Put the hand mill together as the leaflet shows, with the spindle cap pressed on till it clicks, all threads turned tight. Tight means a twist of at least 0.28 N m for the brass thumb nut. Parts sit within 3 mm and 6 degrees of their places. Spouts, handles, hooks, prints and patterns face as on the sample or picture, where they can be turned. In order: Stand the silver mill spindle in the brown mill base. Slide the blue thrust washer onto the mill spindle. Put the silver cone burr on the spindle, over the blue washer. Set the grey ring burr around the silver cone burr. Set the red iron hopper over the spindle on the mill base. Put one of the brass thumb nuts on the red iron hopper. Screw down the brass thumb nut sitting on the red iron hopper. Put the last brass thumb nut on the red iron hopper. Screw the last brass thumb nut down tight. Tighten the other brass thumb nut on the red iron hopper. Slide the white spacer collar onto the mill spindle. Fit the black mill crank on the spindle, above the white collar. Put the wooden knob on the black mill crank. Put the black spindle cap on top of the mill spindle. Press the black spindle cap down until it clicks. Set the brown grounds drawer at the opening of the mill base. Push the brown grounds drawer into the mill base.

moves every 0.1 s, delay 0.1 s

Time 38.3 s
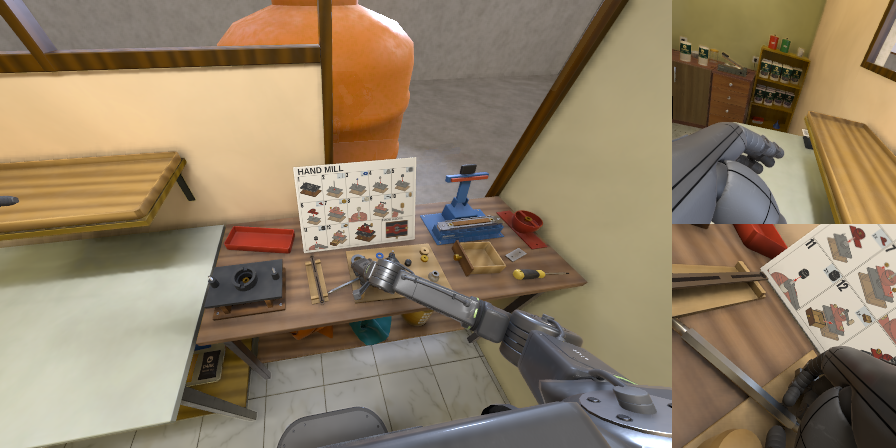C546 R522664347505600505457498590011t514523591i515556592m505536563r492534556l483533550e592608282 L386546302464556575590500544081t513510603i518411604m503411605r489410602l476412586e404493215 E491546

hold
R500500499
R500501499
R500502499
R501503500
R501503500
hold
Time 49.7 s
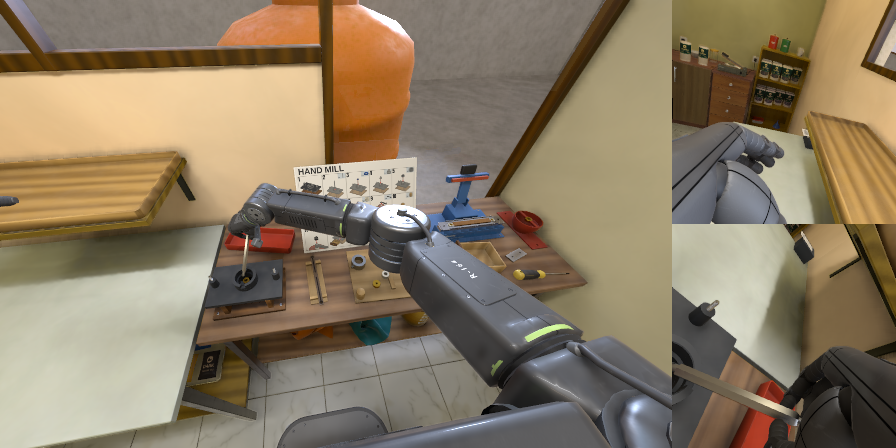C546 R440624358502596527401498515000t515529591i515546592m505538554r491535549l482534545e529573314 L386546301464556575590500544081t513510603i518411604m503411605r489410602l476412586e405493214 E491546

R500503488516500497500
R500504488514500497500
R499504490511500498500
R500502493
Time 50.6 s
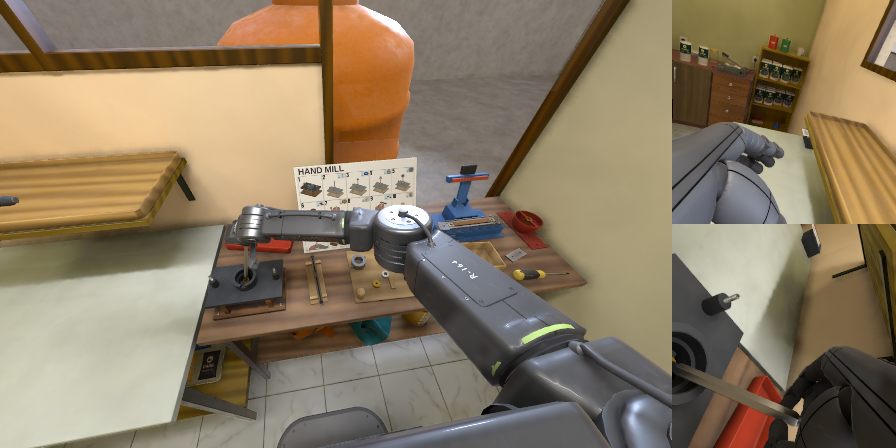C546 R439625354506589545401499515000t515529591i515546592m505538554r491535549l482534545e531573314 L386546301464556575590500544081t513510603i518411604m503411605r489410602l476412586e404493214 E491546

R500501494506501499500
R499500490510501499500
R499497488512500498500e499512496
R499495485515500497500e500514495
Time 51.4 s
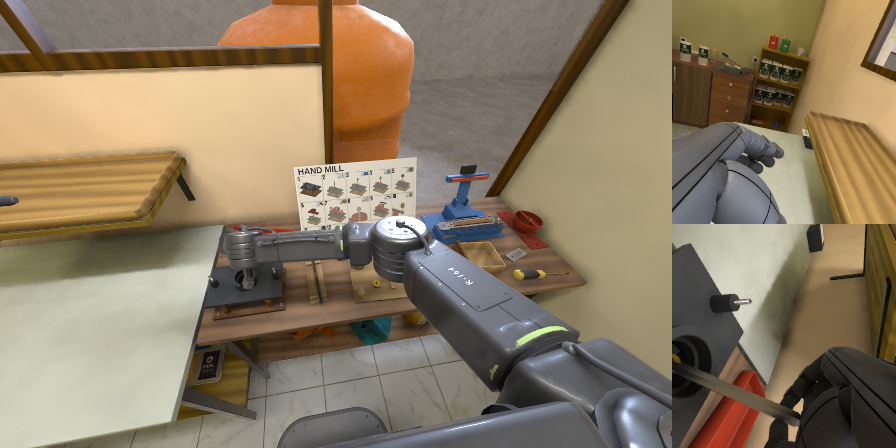C546 R438623348510574567401499515000t515529591i516546592m505538554r491535549l482534545e531580312 L386546301464556575590500544081t513510603i518411604m503411605r489410602l476412586e404493214 E491546

R498496480520500497500e494522488
R498497480519500497500e494525486
R498498482519500498500e493525485
R498499484516500498500e494523485
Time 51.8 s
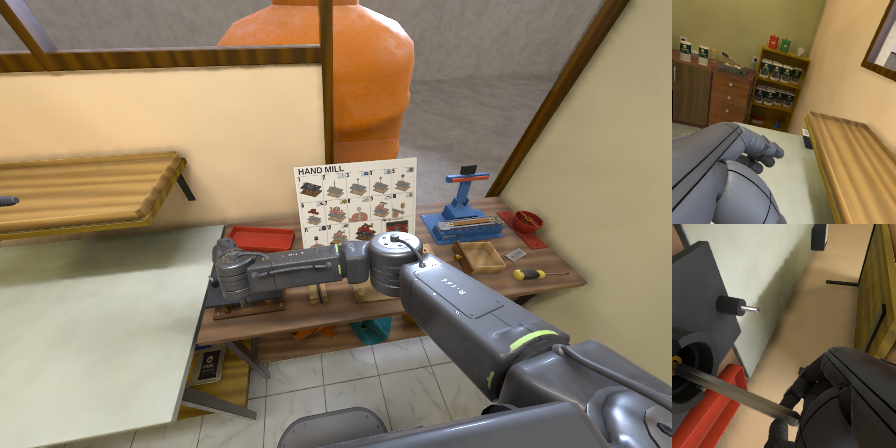C546 R437622343512560579401500515000t515529591i516546592m505538554r491535549l482534545e530585310 L386546301464556575590500544081t513510603i518411604m503411605r489410602l476412586e405493214 E491546

R499501487513500498500e495518487
R500501491
hold
hold
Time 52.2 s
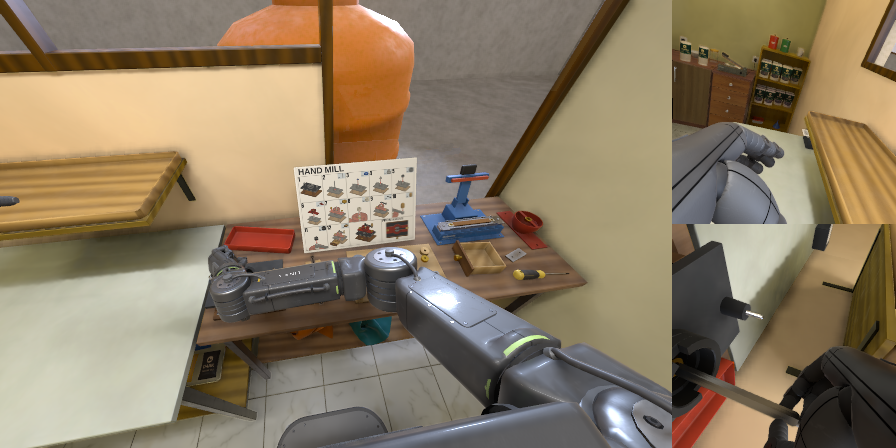C546 R437622340513549586401500515000t515529591i516545592m505538554r491535549l482534545e529591306 L386546302464556575590500544081t513510603i518411604m503411605r489410602l476412586e405493215 E491546

hold
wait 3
R501500499
R501502499
R501503499
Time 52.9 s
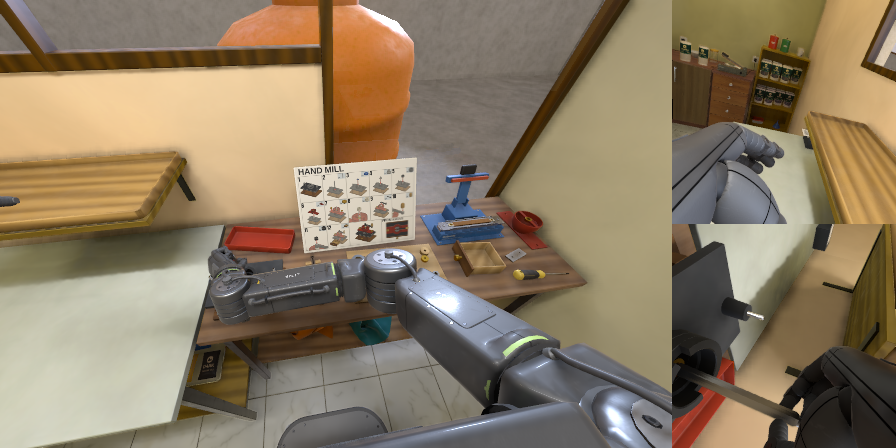C546 R437623340513548587401500515000t515529591i516545592m505538554r491535549l482534545e528592305 L386546302464556575590500544081t513510603i518411604m503411605r489410602l476412586e405493215 E491546

R502503499
R502502499
R501499499
hold
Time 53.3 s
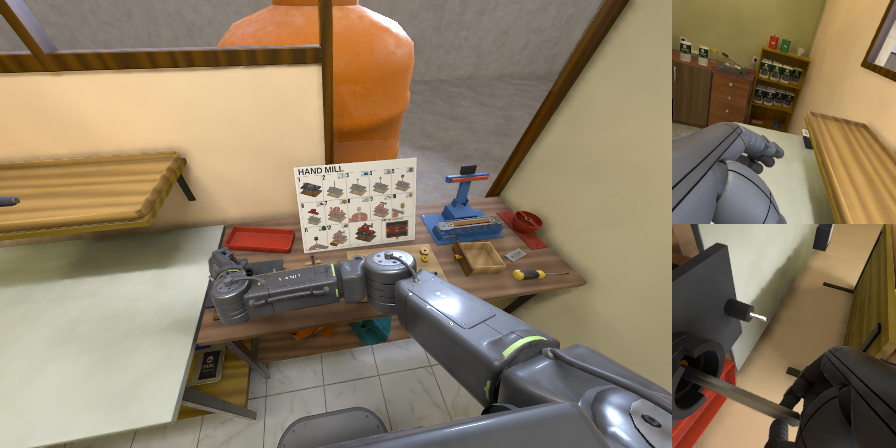C546 R437624340513548587401499515000t514529591i516545592m505538554r491535549l482534545e528592305 L386546302464556575590500544081t513510603i518411604m503411605r489410602l476412586e404493215 E491546

R501498500
hold
hold
hold
Rt500502499i501497498
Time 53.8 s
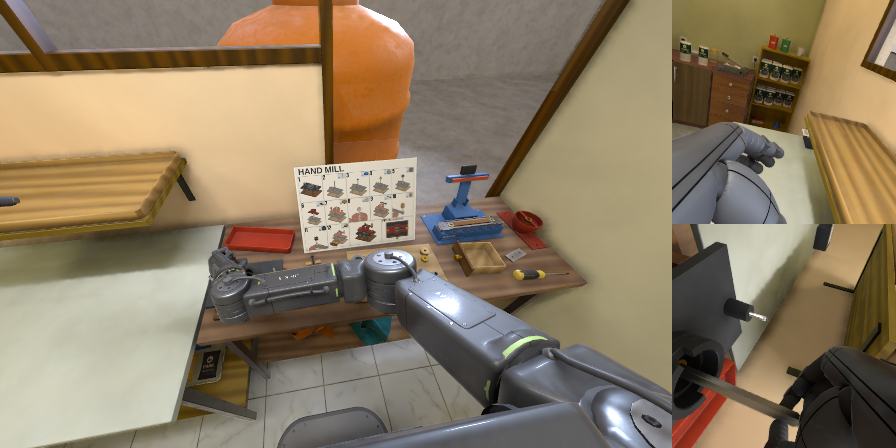C546 R437623340513548587401500515000t515529591i516545592m505538554r491535549l482534545e528592305 L386546302464556575590500544081t513510603i518411604m503411605r489410602l476412586e404493215 E491546

Rt500501499i500499499
R501498499t500499500i500501500
Rt500499500i500501500
Rt500498500i500502500
Rt500497500i500502500
Rt500494500i499507499m500500501r500500501l500500501
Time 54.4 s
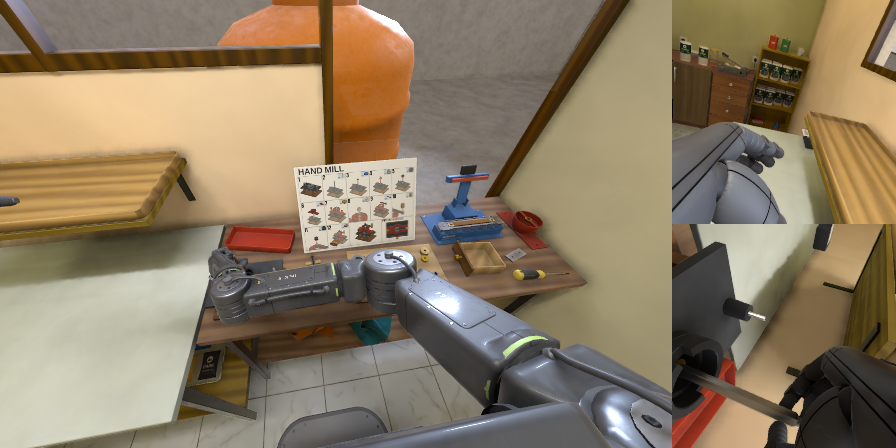C546 R437623340513548587401500515003t514527591i516548592m505538555r491535549l482534545e528592305 L386546302464556575590500544081t513510603i518411604m503411605r489410602l476412586e404493215 E491546

Rt499490499i498512499m500499504r500499503l500499503
Rt499494499m500499505r500499504l500499503
Ri499506500m500500505r500499504l500499503
Rm500500504r500499503l501499502
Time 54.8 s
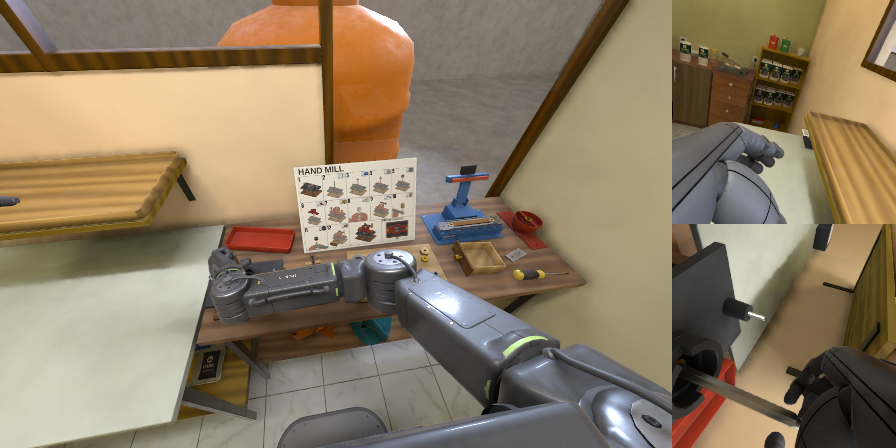C546 R437623340513548586401500515017t514518590i514559591m505537559r491534552l482533547e528592305 L386546302464556575590500544081t513510603i518411604m503411605r489410602l476412586e404493215 E491546

Rr500500502l500500501
Rl500500501
R501498499t500497501i499503500r500500501l500500501
R501493498t500494501i499507500
R501485495t500494500
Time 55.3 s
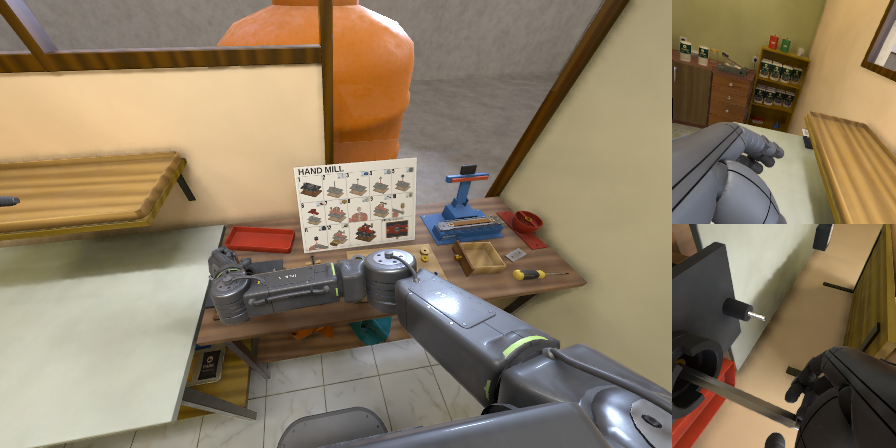C546 R437623340513548586401500515019t513517591i514561592m505537562r491534555l482533549e528592305 L386546302464556575590500544081t513510603i518411604m503411605r489410602l476412586e404493215 E491546

R502475483500501501500
R506471473498502502500
R521481478494505505500
R539496493489508509500
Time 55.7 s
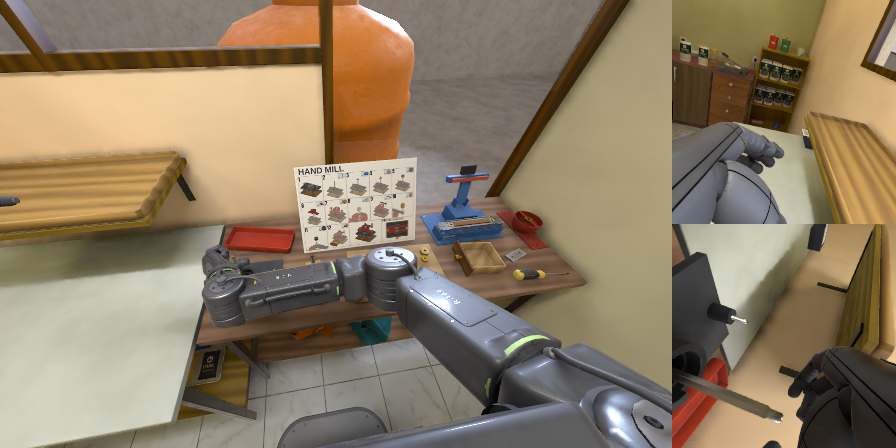C546 R438615334513550585401498517027t513512590i513566592m505537562r491534555l482533550e529591306 L386546302464556575590500544081t513510603i518411604m503411605r489410602l476412586e405493215 E491546

R554511508485511511500e548515505
R561518517483513513500e556516504
R562521520483513513500e558515500
R561521520483513513500e558514497
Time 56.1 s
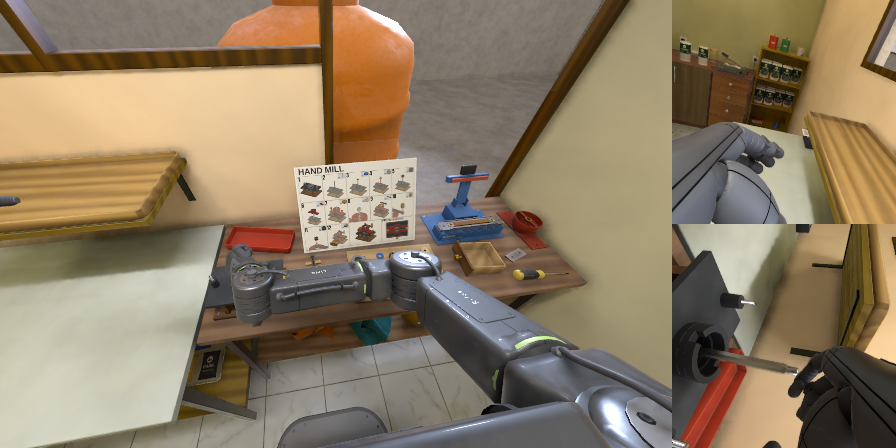C546 R452619336515564576404490527027t513512590i513566592m505537562r491534555l482533550e540595307 L386546302464556575590500544081t513510603i518411604m503411605r489410602l476412586e404492215 E491546

R560520520483513513500e558512493
R559520519483513513500e557509491
R559520520483513513500e556507489
R559521519482513513500e554504487
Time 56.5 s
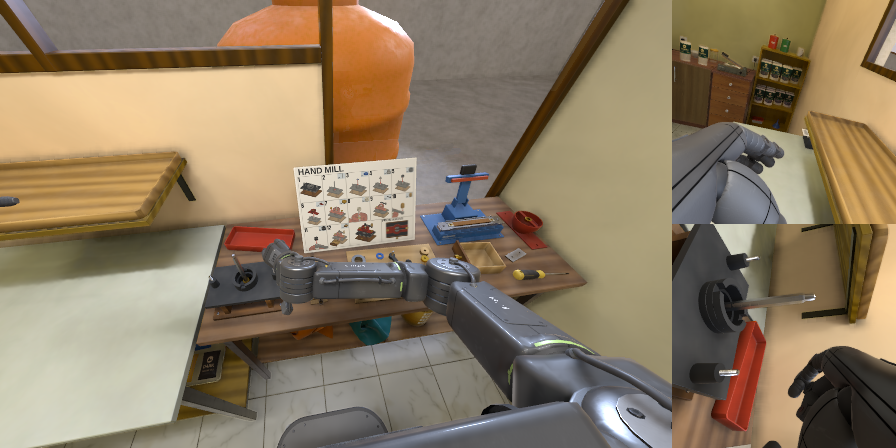C546 R470626342515578560411484542027t513512590i513566592m505537562r491534555l482533550e558599306 L386546302464556575590500544081t513510603i518411604m503411605r489410602l476412586e404493215 E491546

R558521520482513514500e552502486
R558520519483513514500e550499485
R558520519483513513500
R558520519483513513500
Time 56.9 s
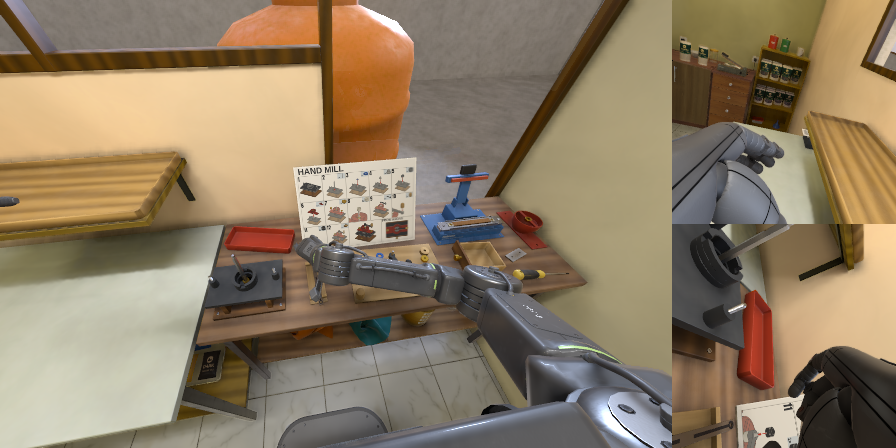C546 R488633348509590543420481557027t513512590i513566592m505537562r491534555l482533550e575600302 L386546302464556575590500544081t513510603i518411604m503411605r489410602l476412586e404493214 E491546

R558520520483512513500
R558521520483512514500
R558521520483512514500
R559521520482513513500
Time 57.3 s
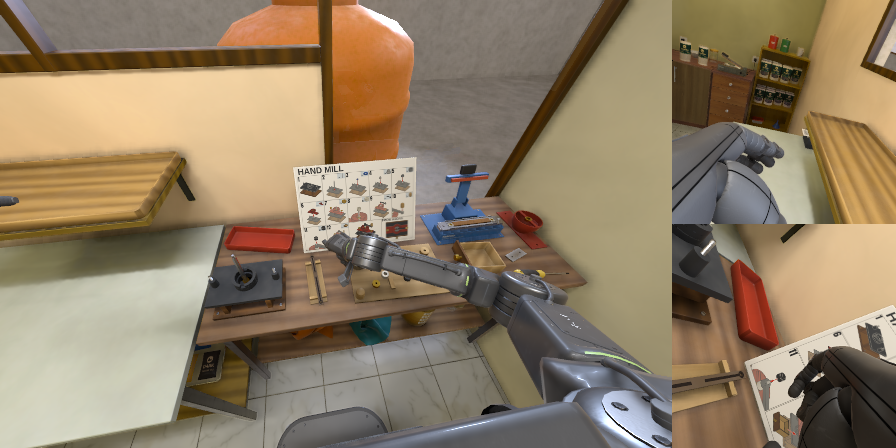C546 R505640354500597524431482570027t513512590i513566592m505537562r491534555l482533550e588598296 L386546302464556575590500544081t513510603i518411604m503411605r489410602l476412586e404493214 E491546

R559521520482513513500
R560521520483513513500
R562522520483513514500e523482493
R563523521483513514500
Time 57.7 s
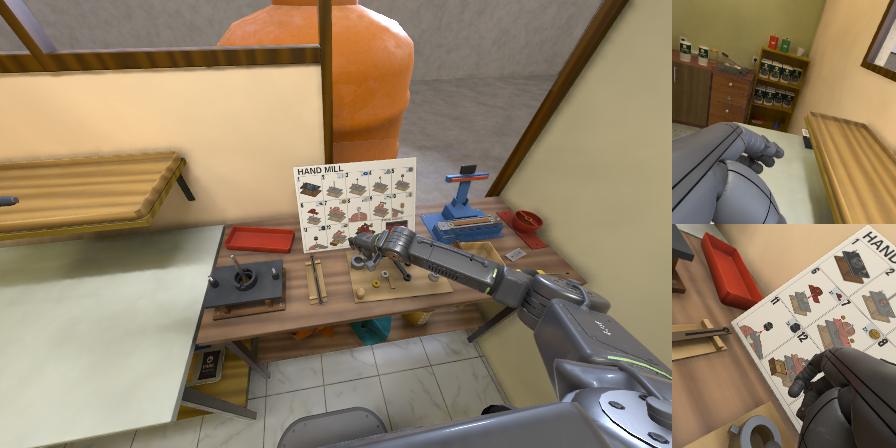C546 R525648360487599504445489583027t513512590i513566592m505537562r491534555l482533550e600593291 L386546302464556575590500544081t513510603i518411604m503411605r489410602l476412586e404493214 E491546

R562522521484512513500
R558521520485512512500
R548517516488510510500
R535512511491507507500
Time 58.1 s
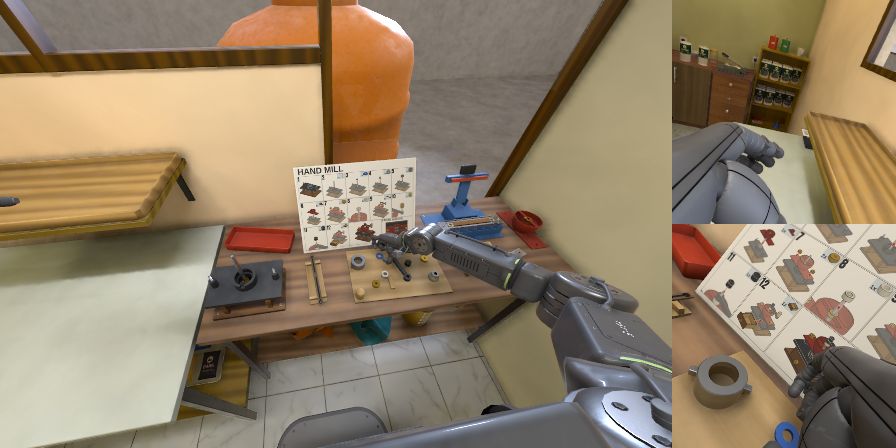C546 R542655366473596490457497590027t513512590i513566592m505537562r491534555l482533550e603589291 L386546302464556575590500544081t513510603i518411604m503411605r489410602l476412586e404493214 E491546

R521507506495504504500
R510503502497502502500
hold
hold
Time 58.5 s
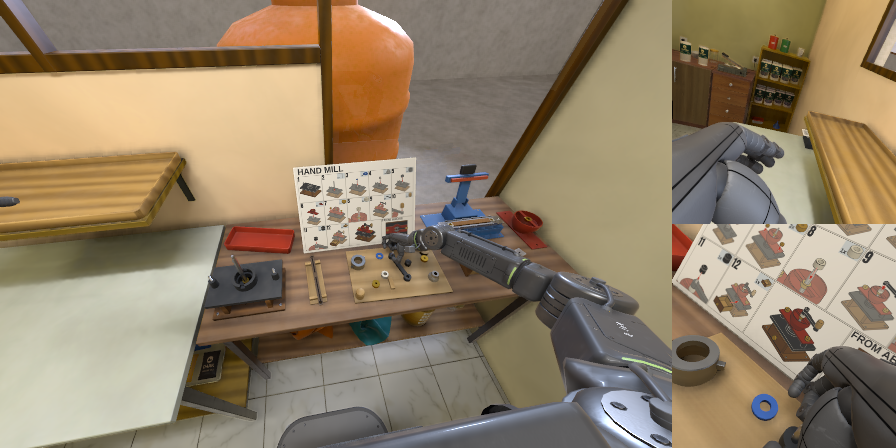C546 R548657368469594486460500592027t513512590i513566592m505537562r491534555l482533550e603590291 L386546302464556575590500544081t513510603i518411604m503411605r489410602l476412586e404493214 E491546

hold
hold
hold
hold
R498499500
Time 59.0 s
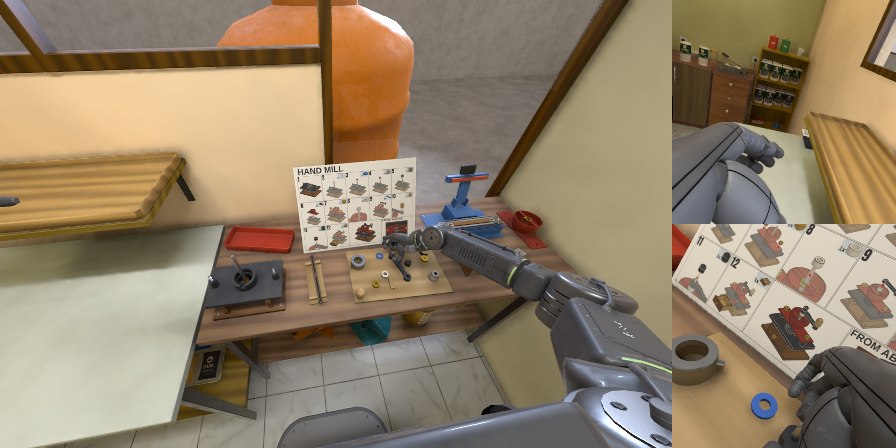C546 R548657368469594486460501592027t513512590i513566592m505537562r491534555l482533550e603590291 L386546302464556575590500544081t513510603i518411604m503411605r489410602l476412586e404493215 E491546

hold
hold
R499500499
hold
